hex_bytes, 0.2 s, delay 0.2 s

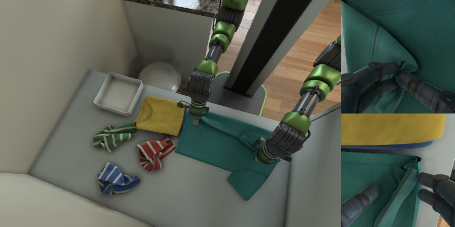R 80 796 314, 3 98 17, 14 -18 97, 48, tips 0 -33 145, 12 32 147, -12 32 146. L 340 799 153, 15 93 34, -37 37 -85, 0, tips 0 6 141, 12 -8 144, -12 -8 144. Base. Camera 831, -5 93 37, 100 5 0

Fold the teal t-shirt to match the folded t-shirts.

82B81C8118437F981FB6C80081D8008007D68008007CC800800800800800800800FFF800800800800800800800800800800800800
